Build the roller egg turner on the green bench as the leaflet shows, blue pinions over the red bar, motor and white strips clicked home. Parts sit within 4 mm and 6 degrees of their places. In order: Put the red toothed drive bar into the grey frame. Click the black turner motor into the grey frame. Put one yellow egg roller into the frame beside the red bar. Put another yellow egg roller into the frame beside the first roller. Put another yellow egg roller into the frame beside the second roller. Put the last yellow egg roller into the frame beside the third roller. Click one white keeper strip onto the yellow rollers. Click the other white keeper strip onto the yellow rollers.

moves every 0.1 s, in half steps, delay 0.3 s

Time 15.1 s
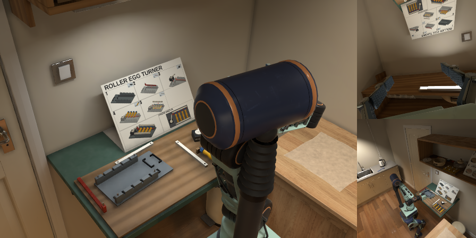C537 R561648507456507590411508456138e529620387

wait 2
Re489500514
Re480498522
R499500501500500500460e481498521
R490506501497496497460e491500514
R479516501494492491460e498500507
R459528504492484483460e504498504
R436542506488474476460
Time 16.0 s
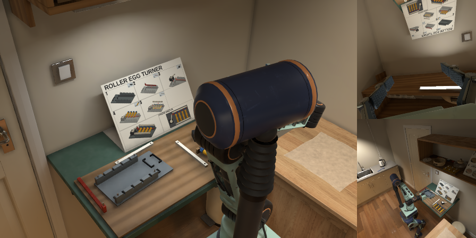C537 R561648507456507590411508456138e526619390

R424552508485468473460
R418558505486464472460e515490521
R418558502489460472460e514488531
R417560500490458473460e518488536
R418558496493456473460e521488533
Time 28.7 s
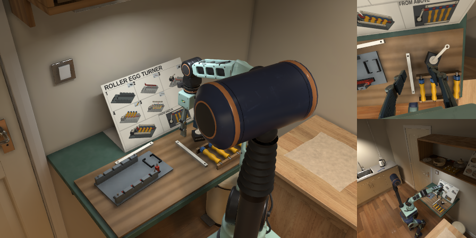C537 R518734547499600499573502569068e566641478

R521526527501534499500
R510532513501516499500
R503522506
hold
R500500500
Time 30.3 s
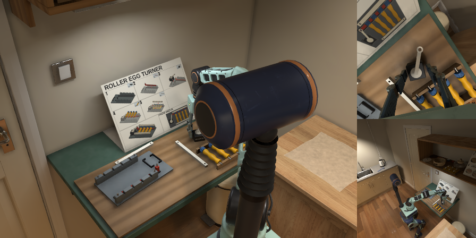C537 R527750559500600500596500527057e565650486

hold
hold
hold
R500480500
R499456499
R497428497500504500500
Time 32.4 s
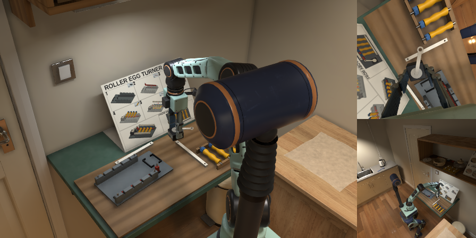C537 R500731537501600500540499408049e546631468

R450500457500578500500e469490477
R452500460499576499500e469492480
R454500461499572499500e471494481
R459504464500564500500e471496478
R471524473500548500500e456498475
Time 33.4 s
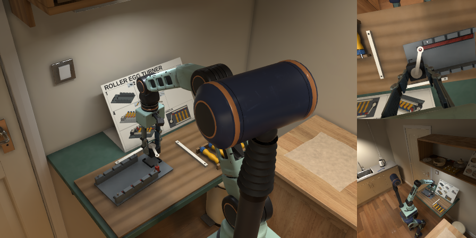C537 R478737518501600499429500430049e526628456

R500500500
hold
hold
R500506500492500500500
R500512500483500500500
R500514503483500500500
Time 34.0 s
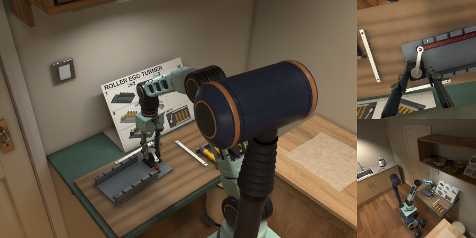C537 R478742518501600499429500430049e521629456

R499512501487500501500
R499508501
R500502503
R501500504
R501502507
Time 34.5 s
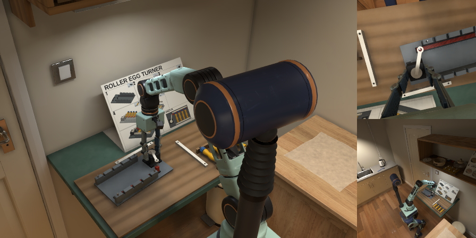C537 R478745519501599488429492431049e520634462

R500504503506500500500
R499506499511500500500e492488477
R499506496516500499500
R499508496516500499500
R500510494511500500500e489490477
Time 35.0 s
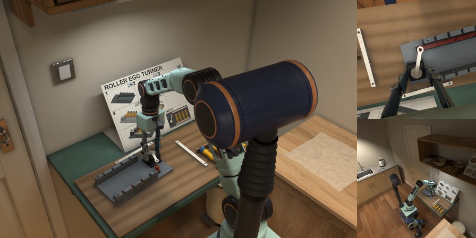C537 R478745519501599488429492430049e520634462

R500508497e486496483
R501506499
hold
hold
R501516499
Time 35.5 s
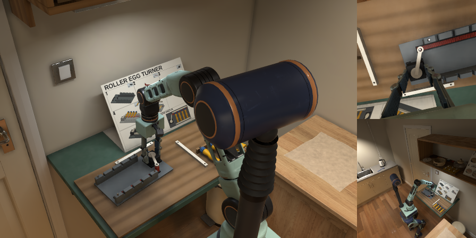C537 R478747518501600500428500430049e517630455

R501524499e486510503
R500530500e480512503
R500532500e483510503
R500514500
R500498500
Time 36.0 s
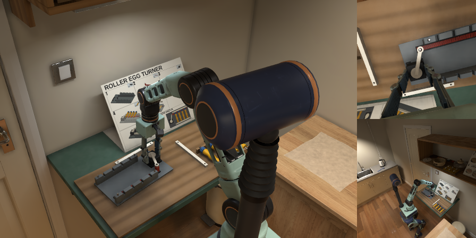C537 R478748518500600500428500430049e517631455

R500494500
hold
hold
R500496500499500499511
R500500500
hold
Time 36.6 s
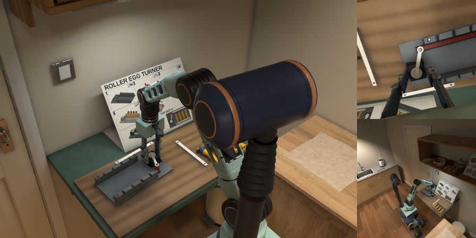C537 R478748518500600500428500430049e516631454

R501502499
R501484499
R501466499
R510450502500502500500
R524444505500502500476
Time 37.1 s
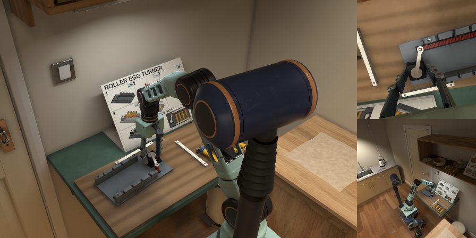C537 R478747518501600499428500430060e515631454

R552456508500502500500
R579476512500502500500
R597492517500504500500
R606498520500506500500
R610500518
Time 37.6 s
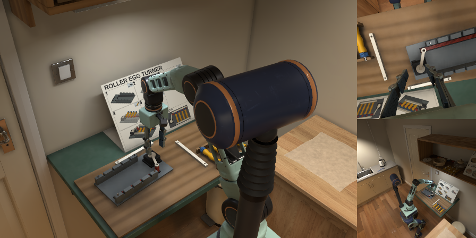C537 R484735519501600500427501431051e521626450

R610500518499504499500
R610502518499506499500
R607504518
R593514515501504499500
R575528511
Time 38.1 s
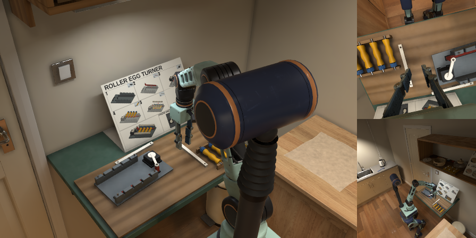C537 R513734524500600500425500434036e532622449

R547536508
R520534503
R504520501
R500506500
R500500500500502500500
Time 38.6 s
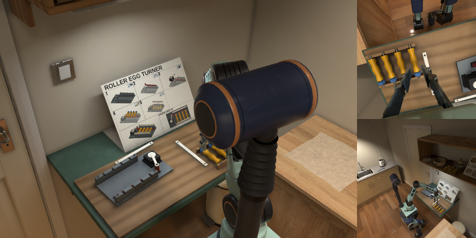C537 R535739527500600500423500436036e537623452

hold
R499502501500500500500
R499516501
R499532499
R499540499e501510518
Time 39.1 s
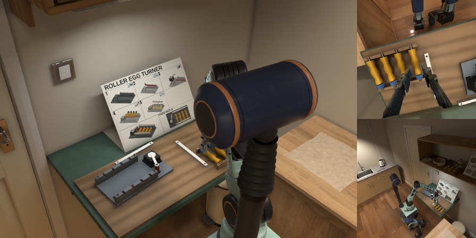C537 R536742527501600499422500437036e537623454

R500536500500500500475
R501522499
R500510500
R500502500
hold
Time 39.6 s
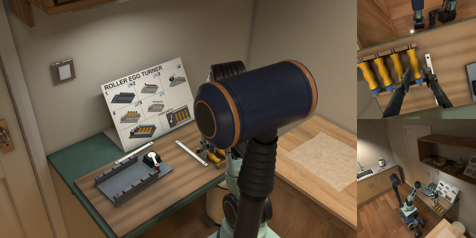C537 R536750527501600499423500437036e536626458

hold
hold
hold
R500482500
R499462499500498500500
R493438496500492500500
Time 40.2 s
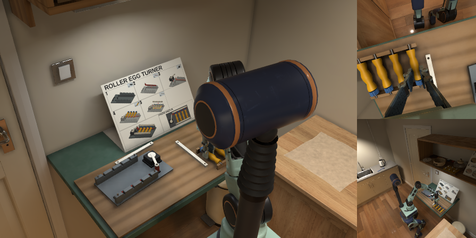C537 R536751527501600499423500437019e536626458

R483428491500482500500
R468444481500466500500
R452472474499452499500
R441492468499440499500
R433498462499430501500
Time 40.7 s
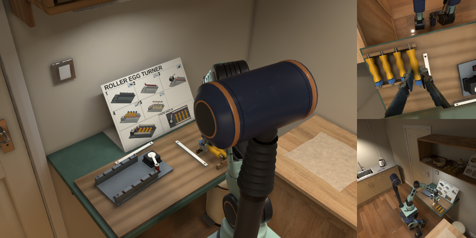C537 R534739526501600500427500432019e538622451

R430500460499428501500
R428500461499428501500
R428500461499428501500
R431500461500428500500
R433500462500428500500
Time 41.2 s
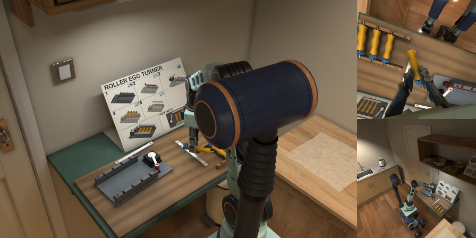C537 R518735517501600500477500403019e537619445

R430500462499428501500
R428500461499428501500
R428500461499428501500
R430498462499428501500
R433498462500428503500
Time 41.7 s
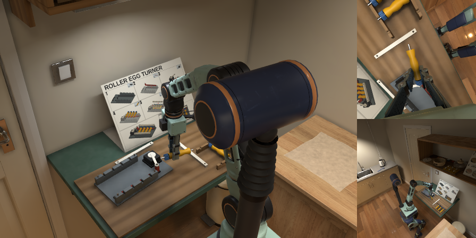C537 R498735507501600500544499410019e535619442

R431500461500428503500
R431502461500428500500
R428502461500428500500
R428500461500428500500e483510514
R431498461499428501500
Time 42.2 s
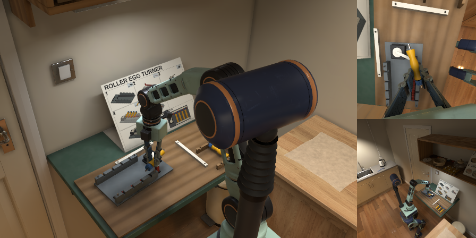C537 R479735496500600500591500459019e531620441

R433498462499428501500
R433500462500430503500
R434502464501434501500
R445510470501444501500
R459522478500458500500
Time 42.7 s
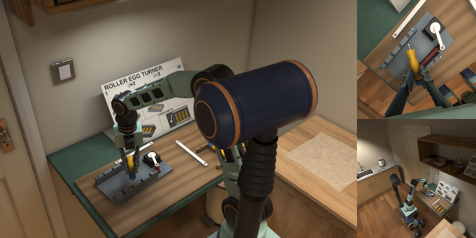C537 R460735486501600499596500528019e525623445

R476532487499476501500
R490534493499490501500
R499522499
hold
hold
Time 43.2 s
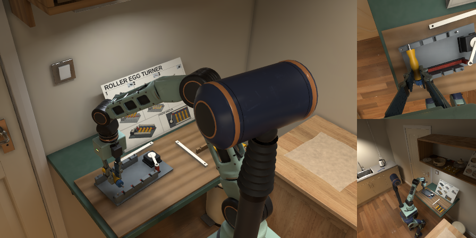C537 R446740479500600500574500567019e517627449

hold
R501506501
R503512500501498499500
R501516499
R500516500
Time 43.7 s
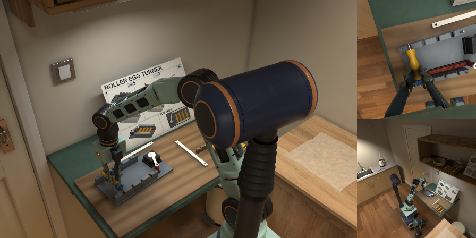C537 R446743479500600500573500568019e517628450

R500514500
R500512500
R500512500
R500508500
R500504500
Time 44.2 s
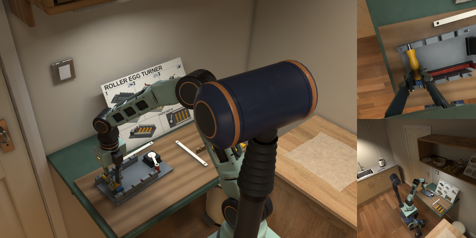C537 R447747479500600500572500569019e515629451

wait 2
R501502501500500500510
R501500501
hold
R500496500
R499480499
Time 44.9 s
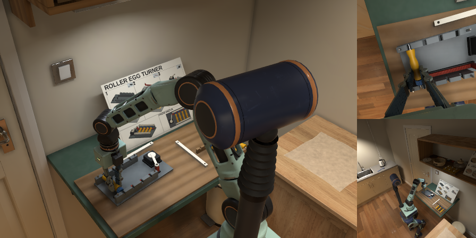C537 R447748479500600500572499569020e515630451

R501460501500502500500
R511442506500510500500
R525440514500522500507
R545460526500542500500
R563484536499560501500
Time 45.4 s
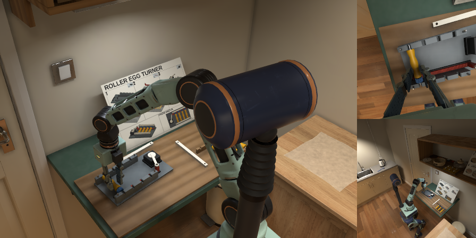C537 R447743479500600500573499569029e516628450

R573496543500570500500
R580498548499574499500
R580500548499576499500
R581502546499576499500
R581500546500576500500
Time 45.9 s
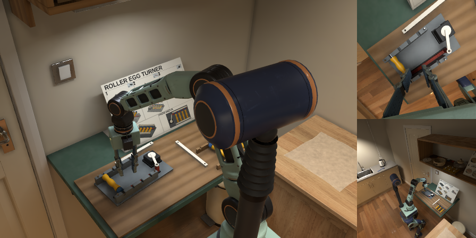C537 R460734486500600500595500531036e525622444

R580500548501576499500
R581500549500576497500
R580500548500576497500
R581500546500576500500
R580500545500574500500
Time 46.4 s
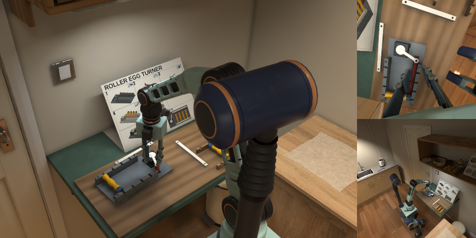C537 R483734499500600500591500459036e532619442

R580500548501574499500
R580500548500576497500e515502516
R581500546500576497500
R581500549501576499500
R580500548501576499500
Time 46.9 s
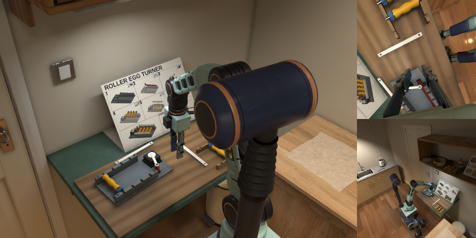C537 R505734512500600500541500409036e536619443

R579500546500576500500
R580500548500576500500
R581502546501574499500
R572512542501566499500
R558524533501554499500
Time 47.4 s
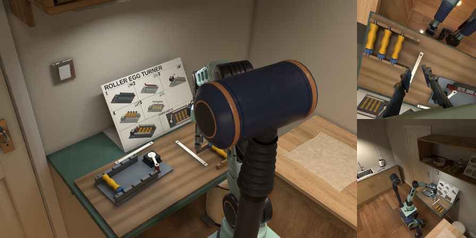C537 R527734525500600499470499405036e539621449

R538534522501534499500
R518536510501516499500
R506524503501506499500
hold
hold
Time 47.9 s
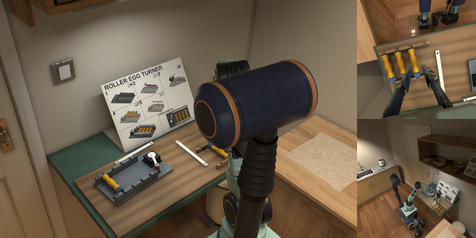C537 R545739535500600499424499435036e540625458

hold
R497518500500498500500
R497534500
R499540501500498500500
R500536500500498500475
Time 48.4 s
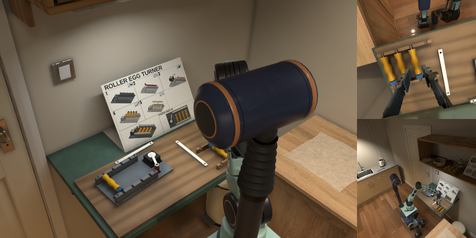C537 R546742535501600500422500437036e539626460

R500522500
R500510500
hold
hold
hold
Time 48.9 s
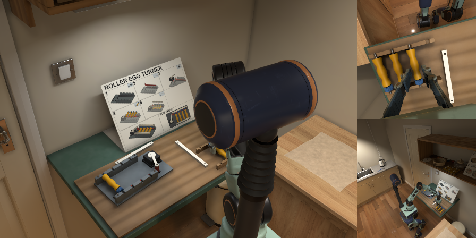C537 R545751535501600499423500436030e538629464

R501500499
hold
hold
hold
R500482500
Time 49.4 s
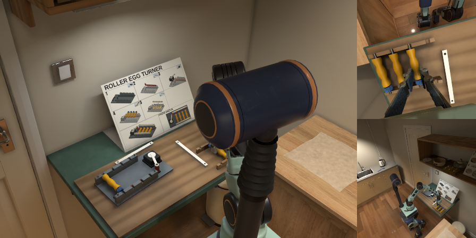C537 R545751535501600500423500436019e538629464

R500462500
R493438496500492500500
R482428490500482500500
R465446481499466499500
R449472474499452499500
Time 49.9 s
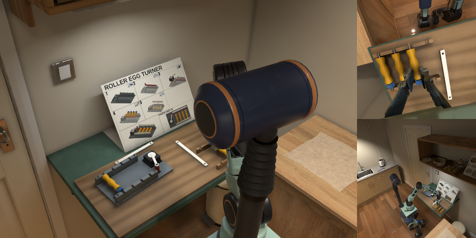C537 R545745535501600500424500435019e538628462

R438492468499440501500
R433496462499430501500
R431500461500428500500
R428500461500428500500
R428500461499428501500
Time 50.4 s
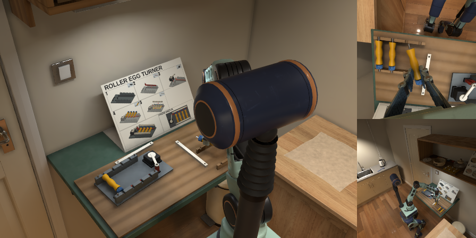C537 R533735528501600500458500409019e539622452

R430500460499426501500e502494487
R430500460499428501500e500496489
R428500461499428501500e494498489
R428500461500428500500e492498491
R428500461500428500500
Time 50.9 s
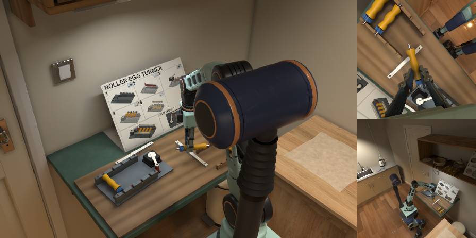C537 R513735518501600500526500403019e538620447

R428500461499428501500
R428500461499428501500
R431500461500428500500
R431498461500428500500
R428498461499430501500
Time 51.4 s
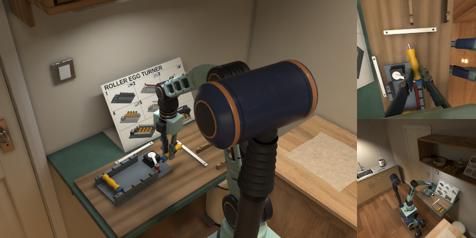C537 R493735507501600500582499442019e535619444

R430500462499430501500
R428502461500428503500
R431500461501428501500
R431500461501430501500
R434502464500432500500
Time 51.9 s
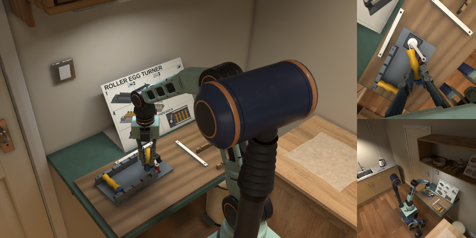C537 R474735496501600500600500508019e531621445

R445510470499444501500
R458520477499458501500
R476530487500476503500
R490534496501490501500
R499522499
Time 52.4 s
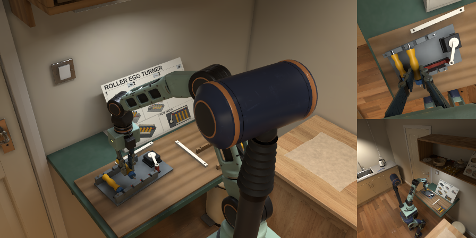C537 R457737487500600500577500563019e524624448

R500508500500500500500
R500500500
hold
hold
R500504500
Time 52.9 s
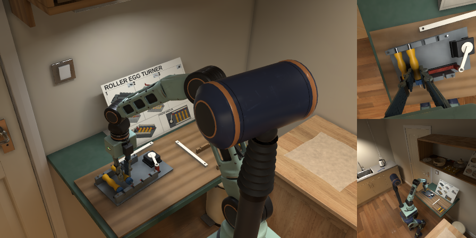C537 R454742486500600500572500569019e521626451

R499512499
R499516499499498499500
R500516500
R501514501
R500512500
R500510500
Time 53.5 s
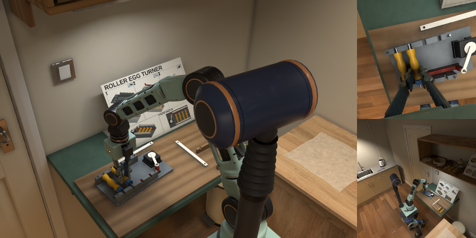C537 R454745485500600499572500570019e520627451

R500508500
hold
hold
R500502500501500499510
R500500500
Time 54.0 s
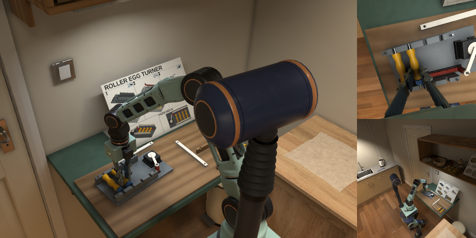C537 R454748486500600500572500570019e519628453

R500498500
R500494500
R500480500
R501460501500502500500
R511444506500512500500
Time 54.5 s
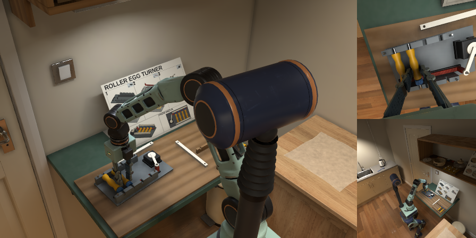C537 R454747486501600500572499570029e519628452

R525442514500524500506
R546458527500542500500
R565482538500560500500e535484491
R577498545500570500500e534488495
R583500548500574500500e528490492
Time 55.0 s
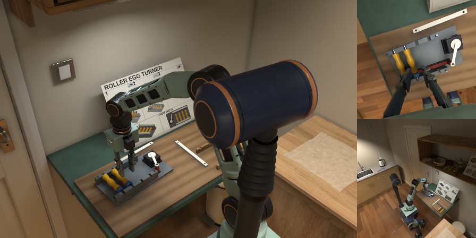C537 R458735488500600501580499560035e523624448

R583500548500576500500e524492490
R580500548499576499500
R580500548499576499500
R583500548500576500500
R584500549501576499500
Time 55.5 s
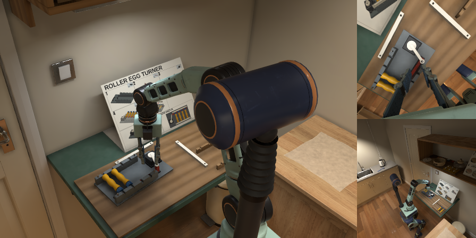C537 R480734500500600500600500495035e532621445

R583500548501574499500
R583500548500574500500
R581500546500574500500
R583500548500576497500
R580500548500576497500
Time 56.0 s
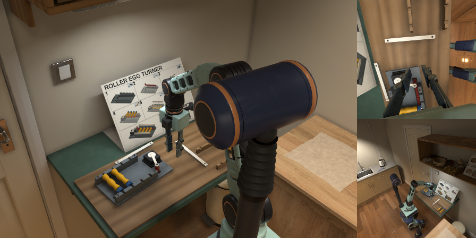C537 R503734513500600500571500430035e537620445

R580500548501576499500
R583502548501576499500
R583500548501576499500
R581500549500574500500
R580500548500574500500
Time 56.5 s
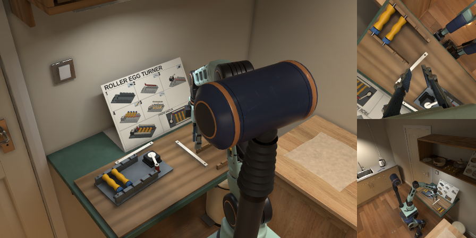C537 R525734526500600499506499400035e539621450

R580504545501574499500
R572512542501566499500
R559522535501554499500
R539532523501534499500
R518536510501516499500
